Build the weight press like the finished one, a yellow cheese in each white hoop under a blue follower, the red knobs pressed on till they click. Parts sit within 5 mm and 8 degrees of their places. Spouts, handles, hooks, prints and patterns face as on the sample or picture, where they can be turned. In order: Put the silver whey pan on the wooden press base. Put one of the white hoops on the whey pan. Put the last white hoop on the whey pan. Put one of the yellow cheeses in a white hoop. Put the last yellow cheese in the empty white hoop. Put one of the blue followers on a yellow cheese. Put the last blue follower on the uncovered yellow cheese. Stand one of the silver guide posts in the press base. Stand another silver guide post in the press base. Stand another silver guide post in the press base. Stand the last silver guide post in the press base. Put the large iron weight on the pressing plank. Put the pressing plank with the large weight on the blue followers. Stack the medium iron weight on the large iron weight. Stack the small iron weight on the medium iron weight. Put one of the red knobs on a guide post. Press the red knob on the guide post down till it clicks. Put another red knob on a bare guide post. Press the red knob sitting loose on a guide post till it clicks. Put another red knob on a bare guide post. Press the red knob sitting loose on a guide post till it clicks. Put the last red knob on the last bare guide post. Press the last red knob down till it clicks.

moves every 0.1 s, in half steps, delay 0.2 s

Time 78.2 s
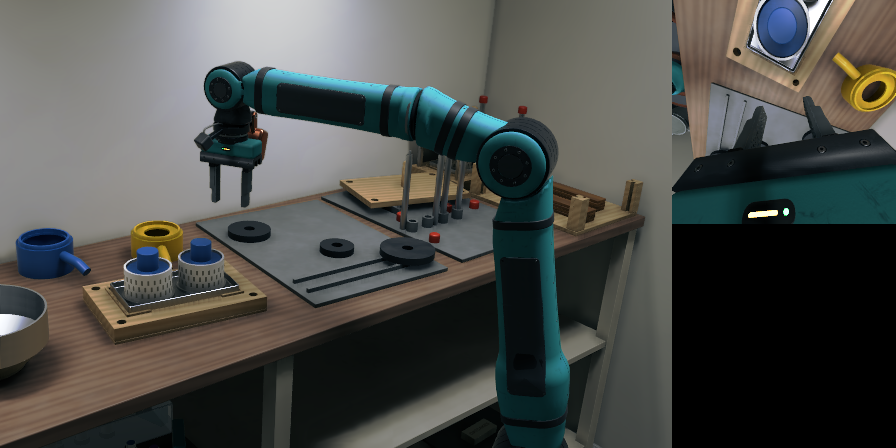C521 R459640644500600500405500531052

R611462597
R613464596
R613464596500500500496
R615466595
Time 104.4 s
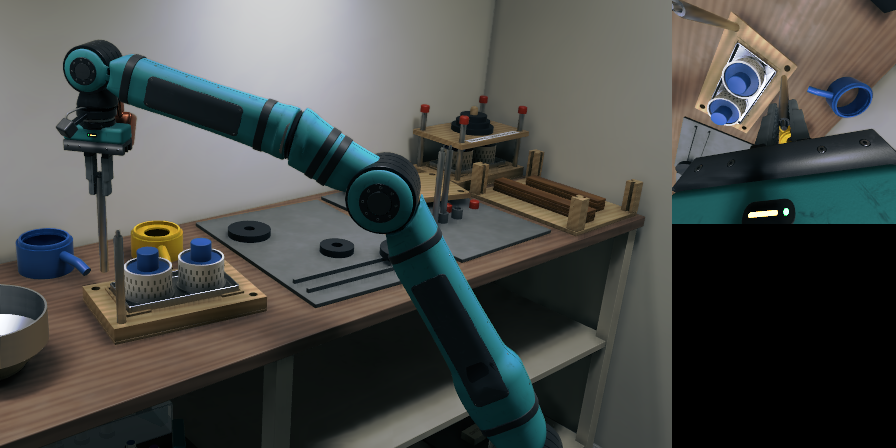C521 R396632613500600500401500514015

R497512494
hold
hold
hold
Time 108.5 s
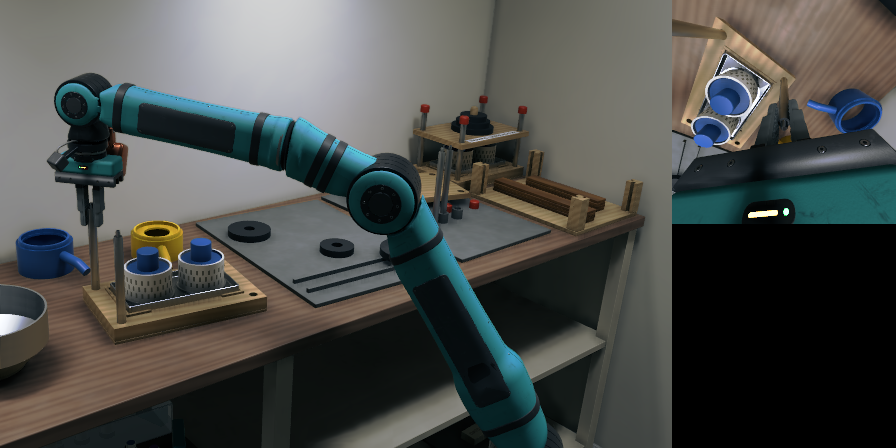C521 R394645611501600500401501514015

hold
R504494499
hold
hold
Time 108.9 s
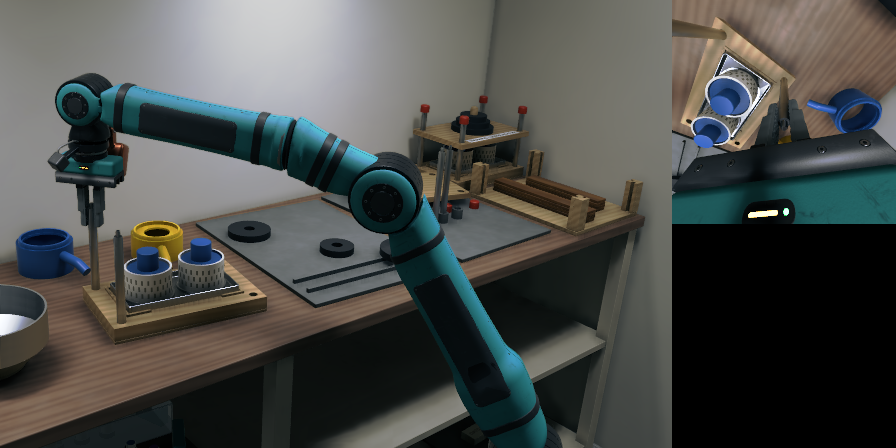C521 R395645611500600500401500514015

hold
R504494499500500500519
hold
hold
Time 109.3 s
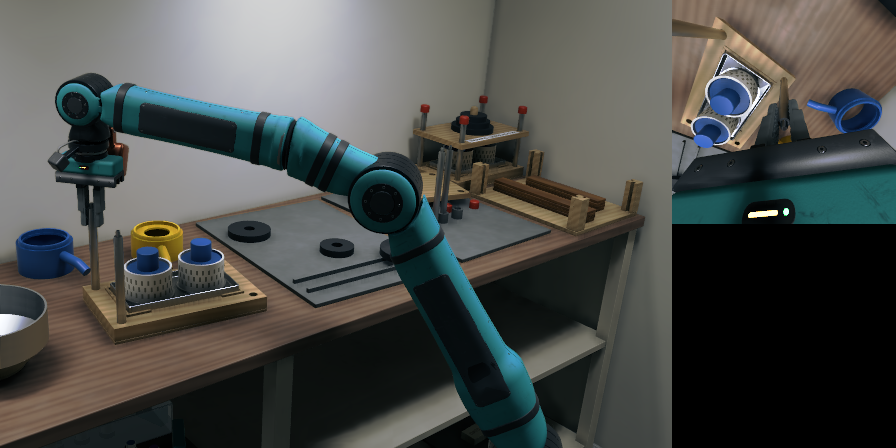C521 R395645611500600500401500514026

R502498498
hold
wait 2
R502466500
R505434503
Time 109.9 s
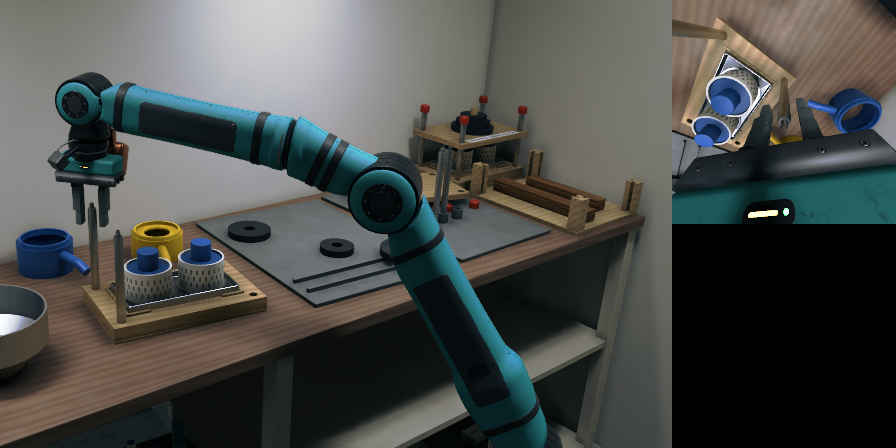C521 R395645611500600500401500514034

R509404521
R518394544500502500500
R541412571500504500500
R564436594500506500500
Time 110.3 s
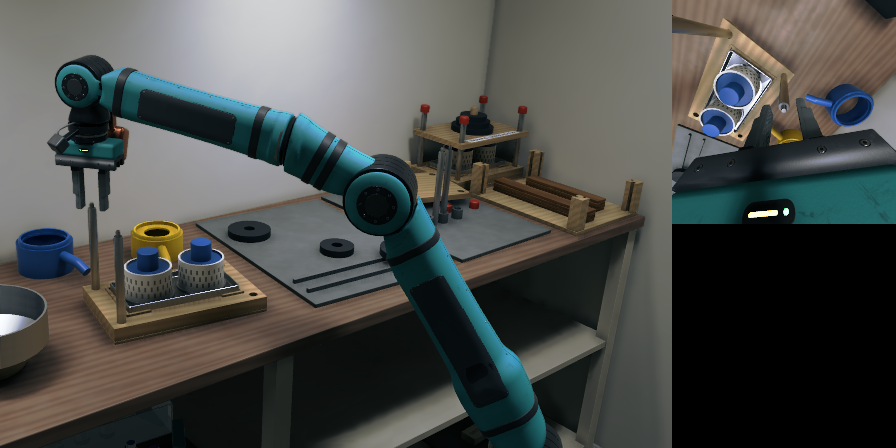C521 R395633614500600500401500514034

R586456602500506500500
R600468604500506500500
R608474599500506500500
R613478598502506500500
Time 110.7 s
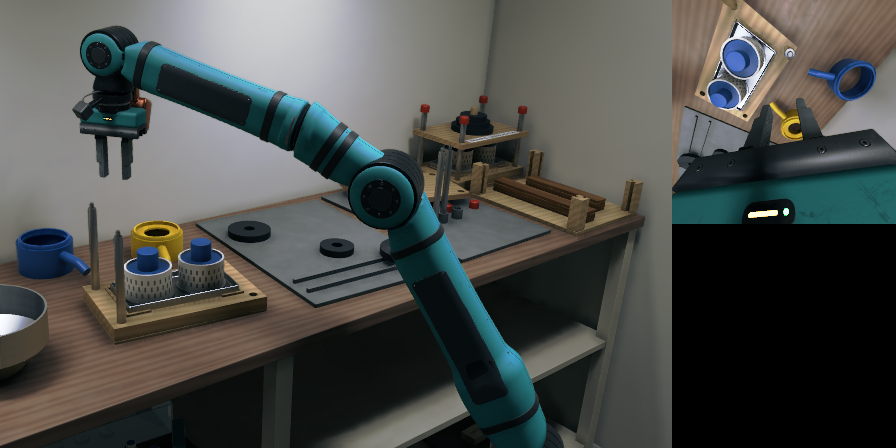C521 R406625629500600500402500518034

R616480597502506500500
R616482594502506500500
R617484593500508500500
R619486589
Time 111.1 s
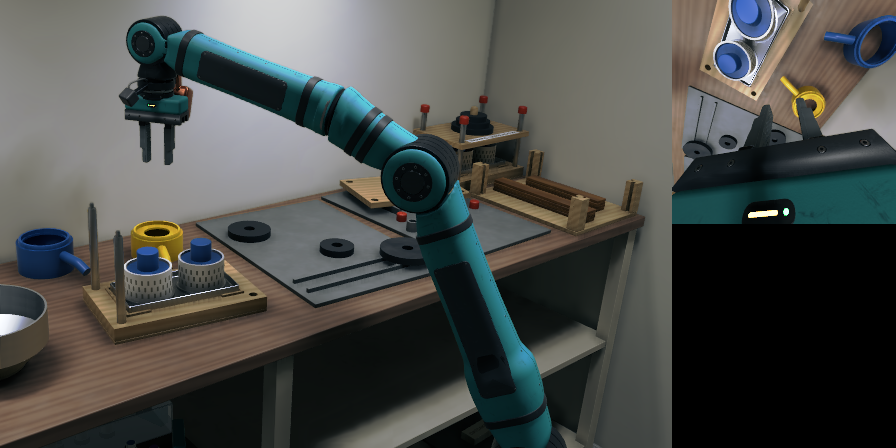C521 R424622644500600500402500521034

R622486588502508500500
R623486586502506500500
R622486588502506500500
R623488586500506500500
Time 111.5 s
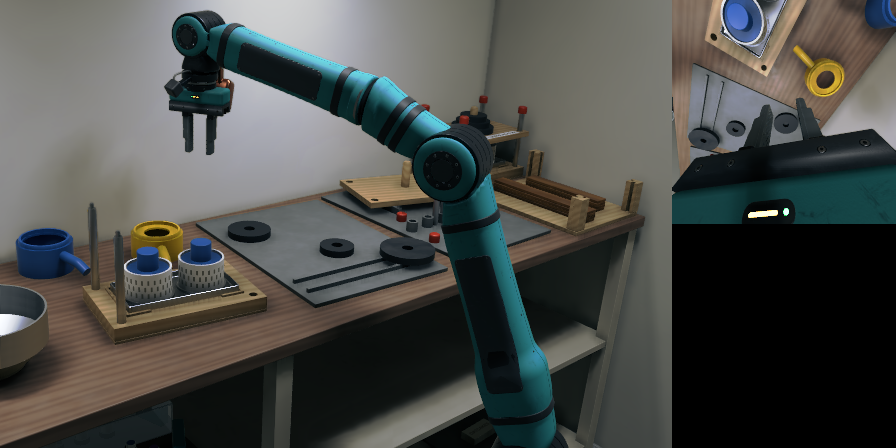C521 R442620659500600500403500525034

R624488586500506500500
R624490585502508499500
R625490584502508499500
R624492583
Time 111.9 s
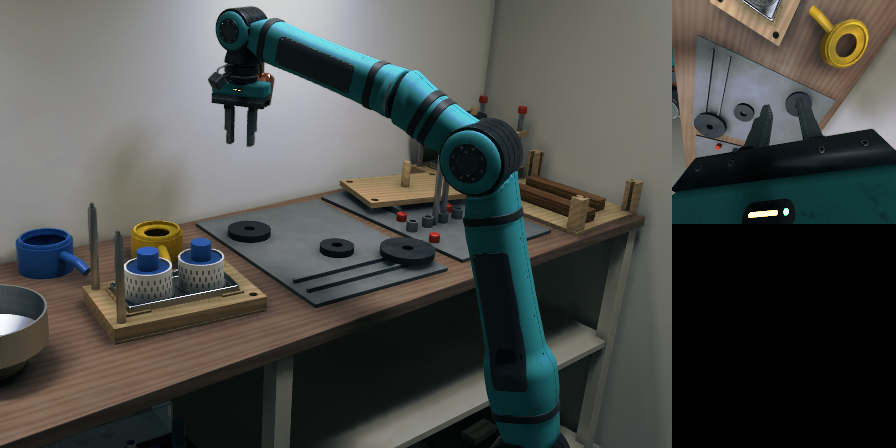C521 R461619673500600499404500528034

R625492581500506500500
R626494582502506499500
R629494581502508499500
R627494580
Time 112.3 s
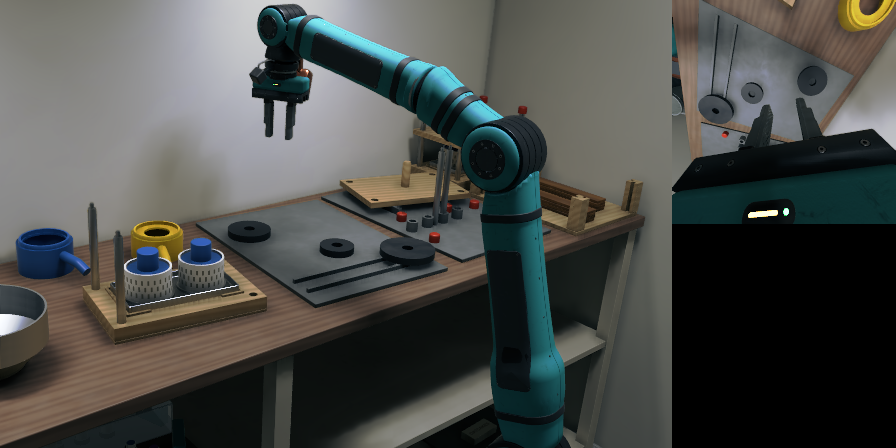C521 R481618686499600500405499531034

R628494579499506498500
R627496578499506498503
R628498578500508500500
R629498578502508499500
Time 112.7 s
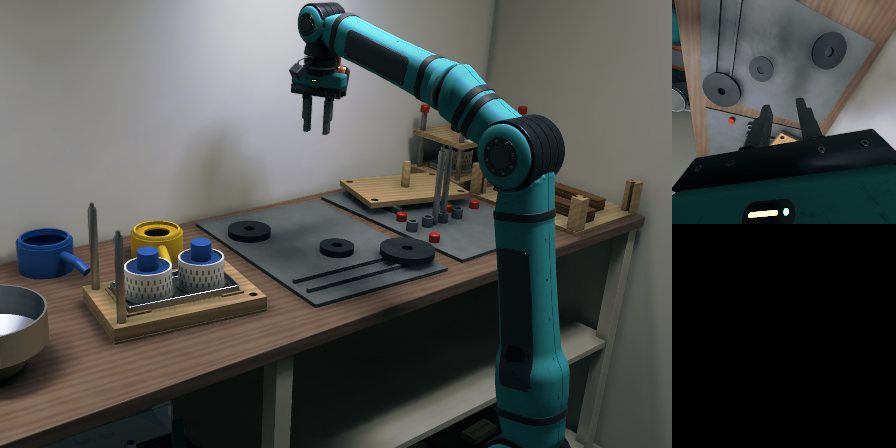C521 R500618699500600499406500535037

R632498576
R631498575502506499500
R631500574502506499500
R630502574502506499500
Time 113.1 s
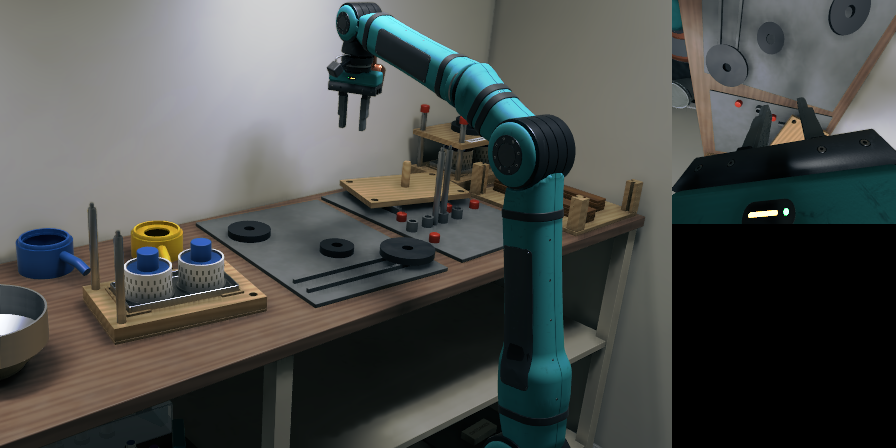C521 R521618711499600500408500538037

R631502573501506497500
R631504572499506498500
R631506569499508498500
R632508568
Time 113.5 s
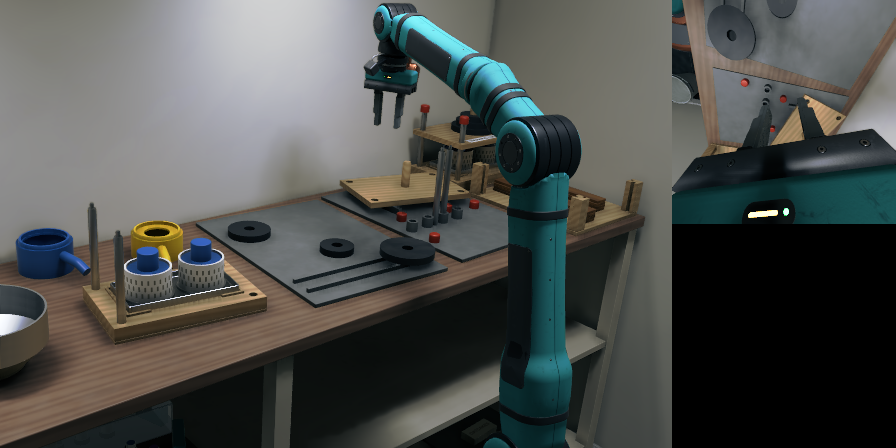C521 R541619723500600500409500541037

R632510566502506499500
R631514566502506499500
R625520561502506499500
R613526553502506499500
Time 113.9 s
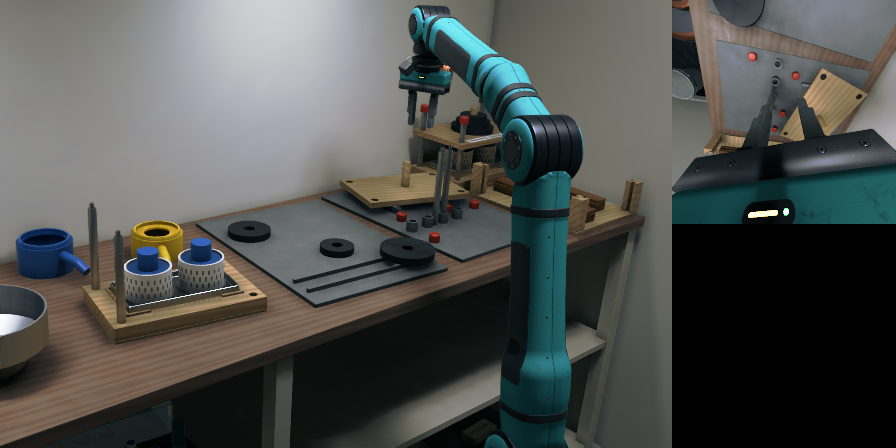C521 R562621734499600500410500544037

R583534536
R551538521
R523534508
R508526503
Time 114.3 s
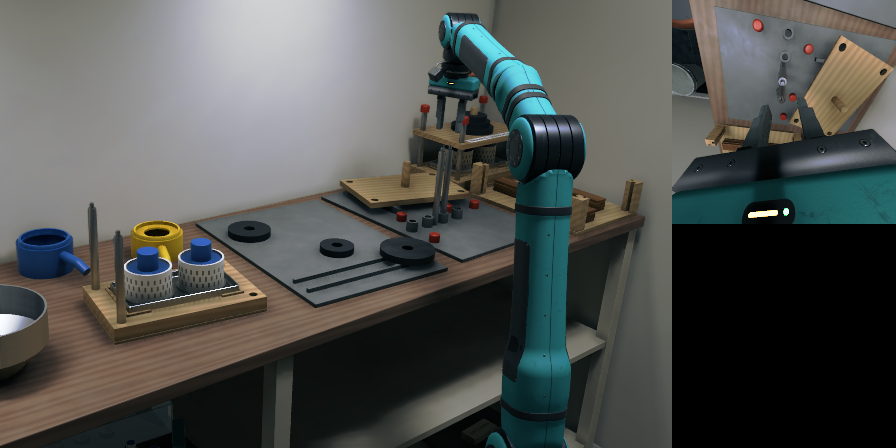C521 R577626741499600500412499547037

R502516499
hold
hold
hold
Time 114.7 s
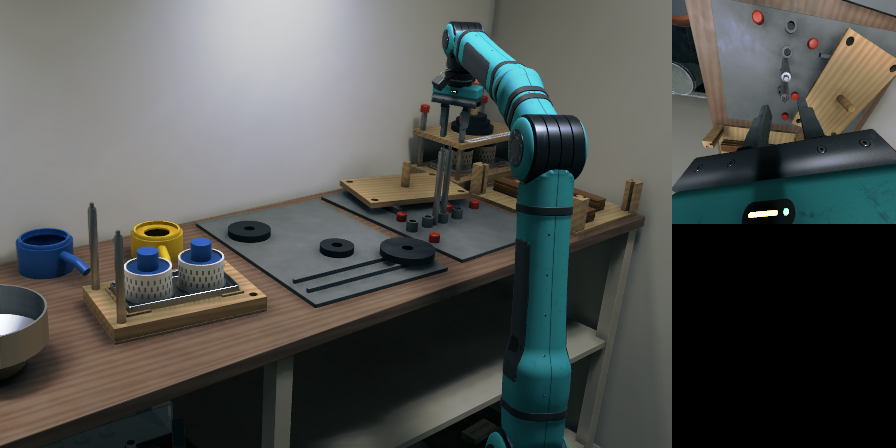C521 R578629742500600500412500547037

hold
hold
hold
R498498496
R495498496
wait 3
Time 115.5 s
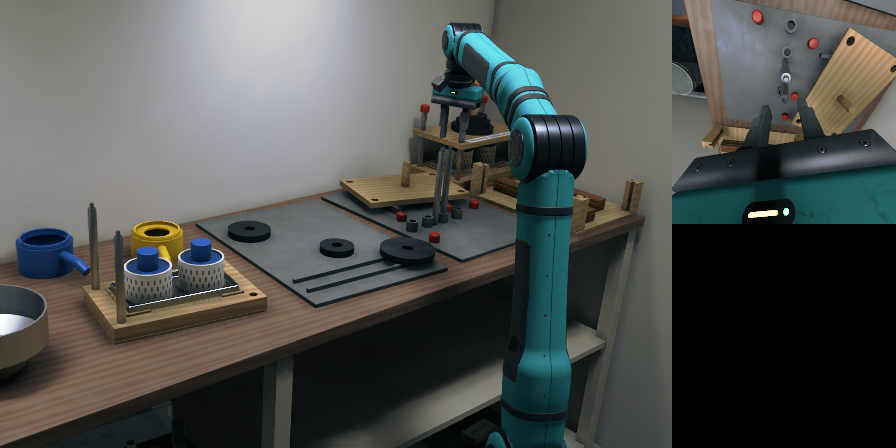C521 R578630742500600500412500547037

hold
R499518498
R499540498
R499560498
R499568498
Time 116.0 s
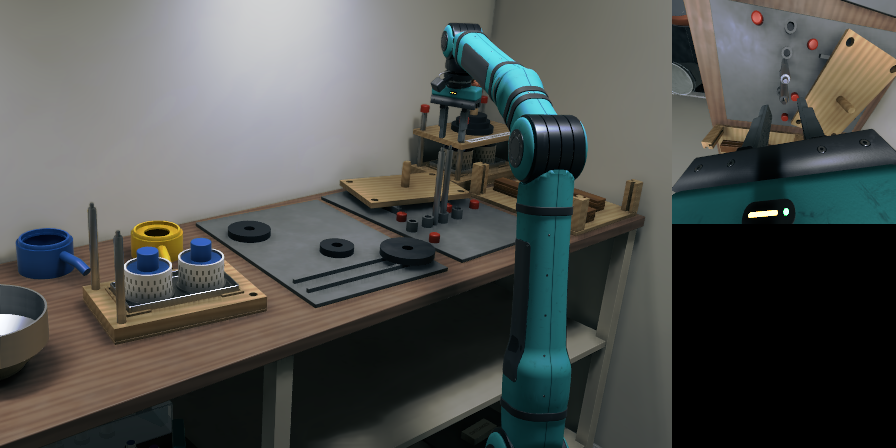C521 R577631742500600500412500547037

R501562497
R501548497
R500528496
hold
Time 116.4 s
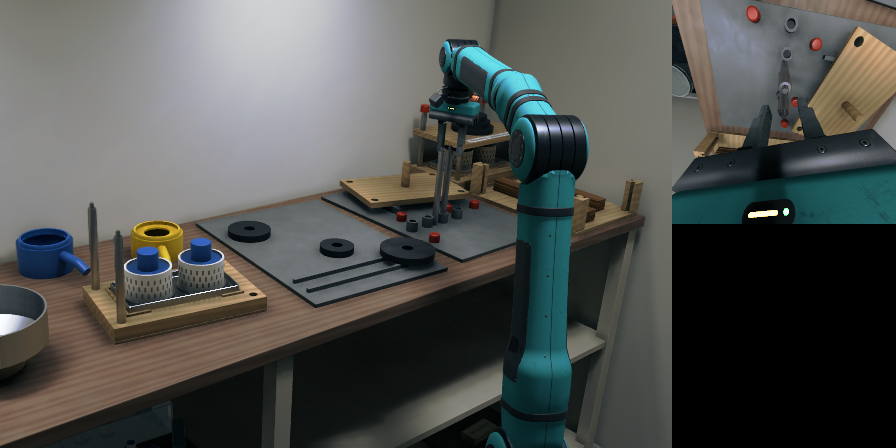C521 R577641742500600500412500547037

hold
R499500498500500500463
hold
hold
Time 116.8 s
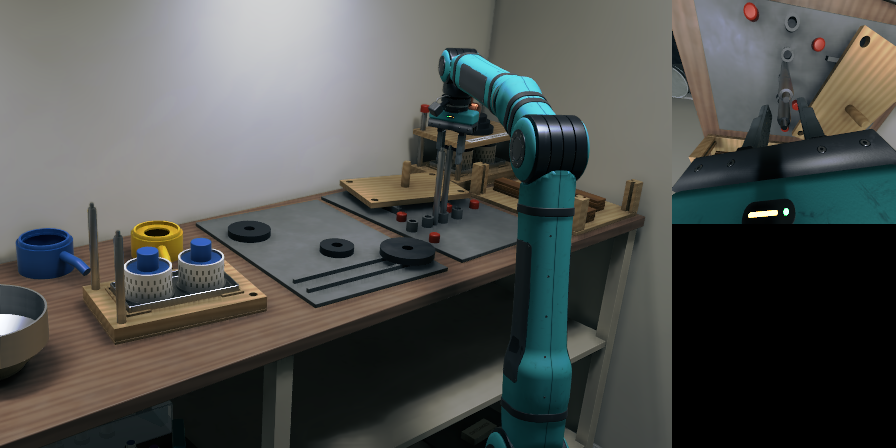C521 R577644742500600500412500547037

hold
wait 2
R501468497
R497434499
R485398501
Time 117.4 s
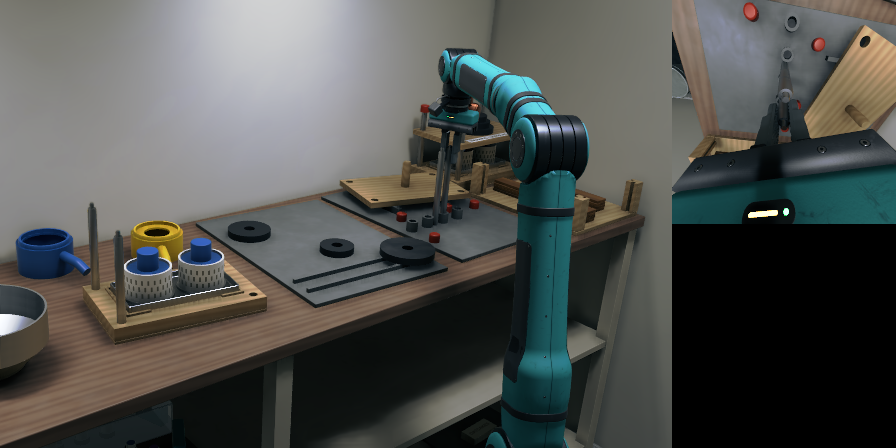C521 R577644742500600500412500547015

R468380503
R436392498
R407416486
R386446461
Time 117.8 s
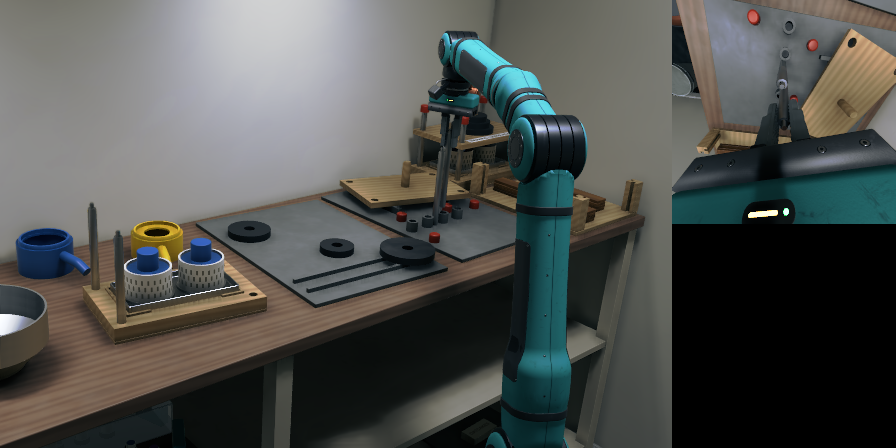C521 R575630742500600500412500547015

R382466436
R385478411
R394484398
R401490390
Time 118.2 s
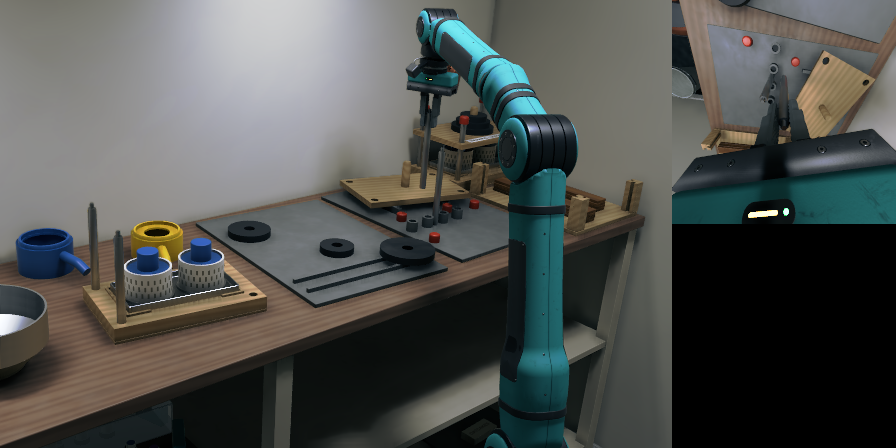C521 R558621737500600500412500547015

R405492385
R410492380
R413492379
R415492378
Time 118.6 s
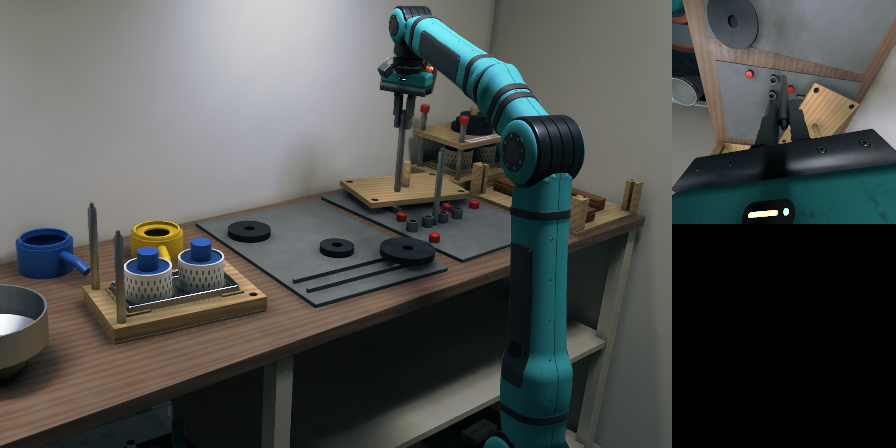C521 R542620720500600500412500547015

R417492377
R418492376
R419494373
R421494372
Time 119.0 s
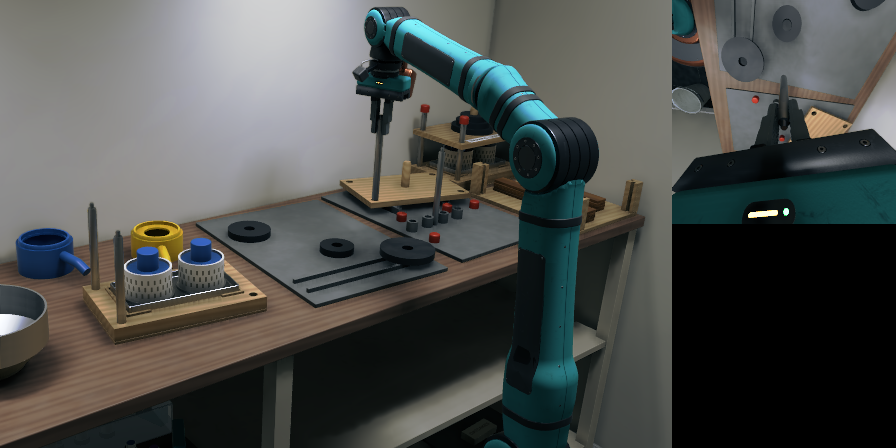C521 R528619701500600501412500547015

R421496372
R422496374
R422498374
R422500374
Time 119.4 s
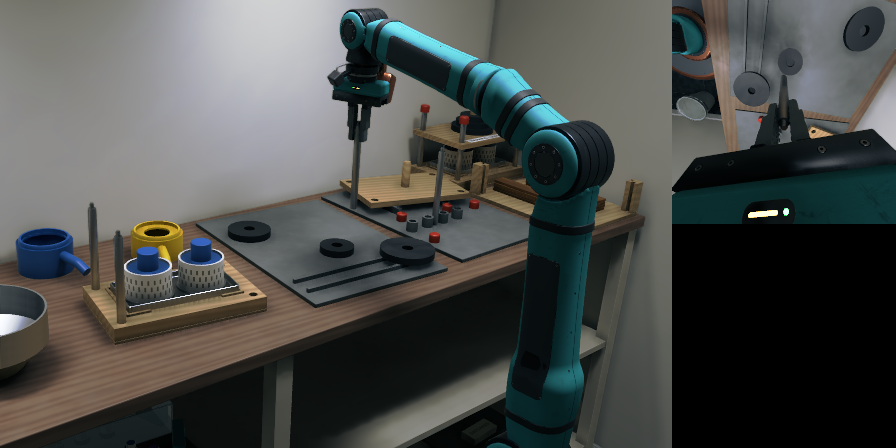C521 R515618681500600501412500547015

R424500373
R424502373
R422504374
R420506375
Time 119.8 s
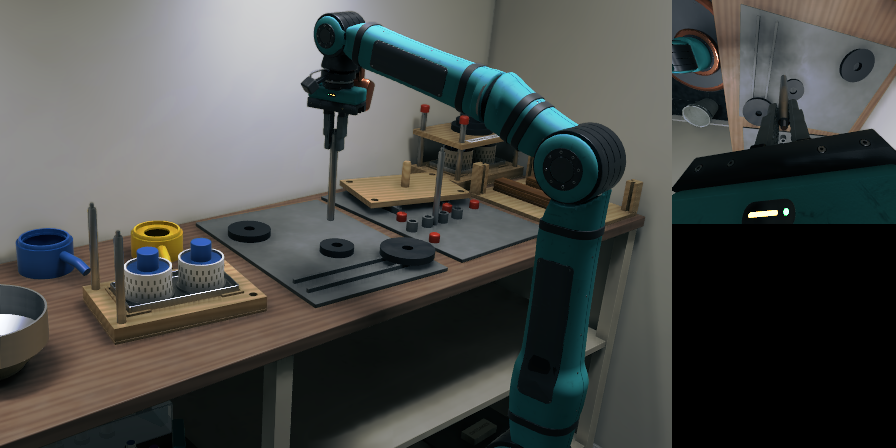C521 R502619661500600501412500547015

R419508373
R420510375
R418512376
R418516378
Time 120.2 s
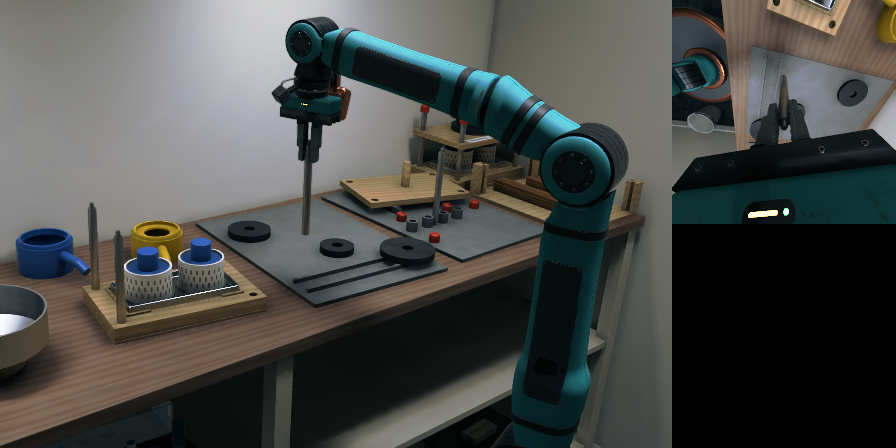C521 R489620642500600501412500547015

R418522383
R424538395
R436554414
R458560443
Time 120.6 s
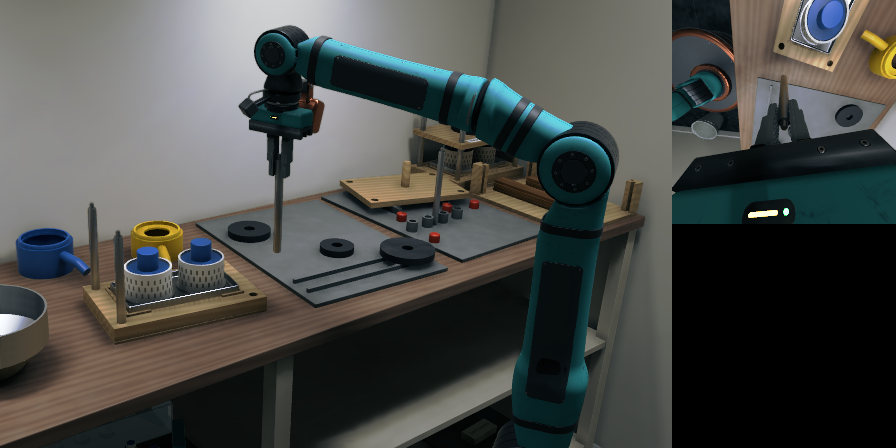C521 R476623623500600501412500547015

R479556468
R493542488
R500530496
hold
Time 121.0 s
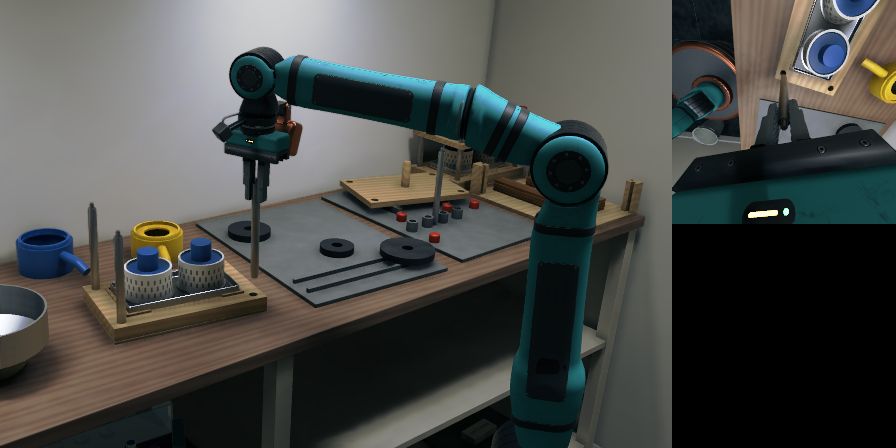C521 R469632614500600500412500547015

hold
hold
hold
hold
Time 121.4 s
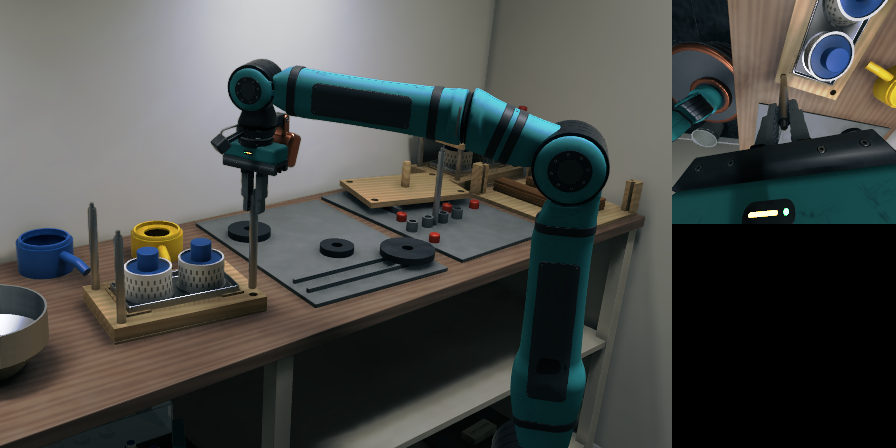C521 R469635614500600500412500547015

hold
R504496500
R505496502
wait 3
R505512497
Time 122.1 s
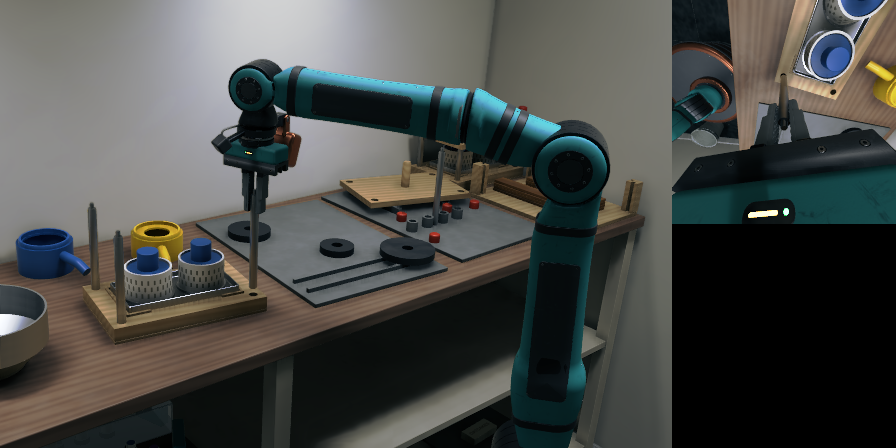C521 R469635614500600500412500547015

R505526497
R505532497
R504528498
R504516498
R504508498
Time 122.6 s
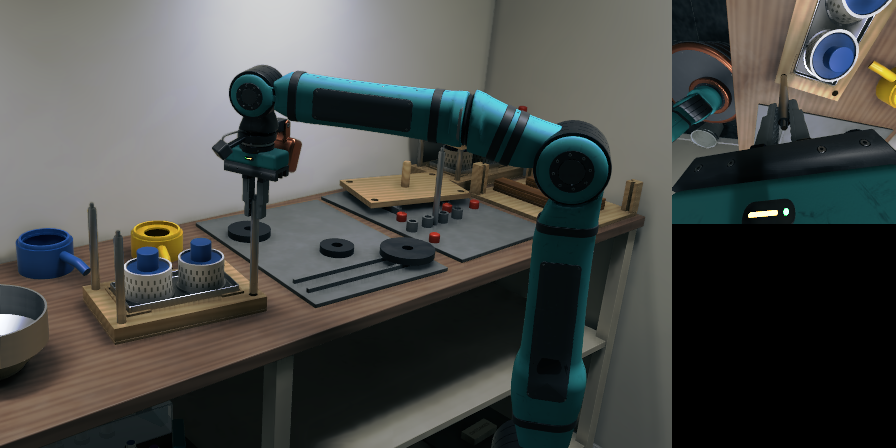C521 R470639614500600500412500547015

hold
hold
hold
R502512499
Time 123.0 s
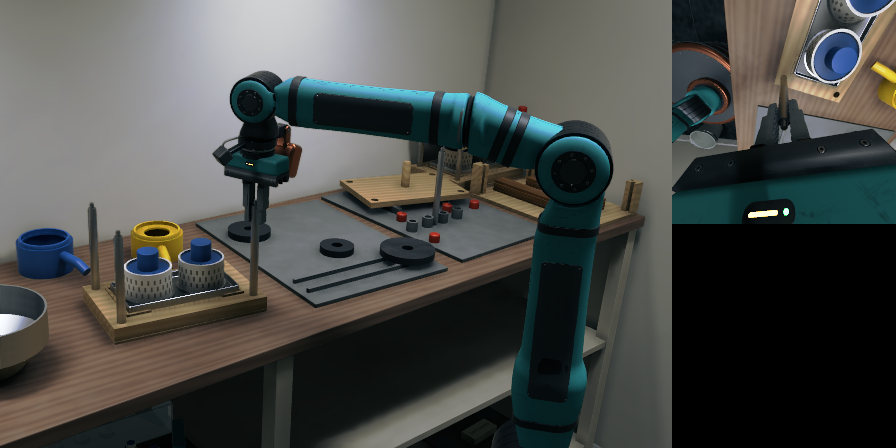C521 R470640614500600500412500547015

R502522499
R502528499
R504528498
R502524499
R502524499
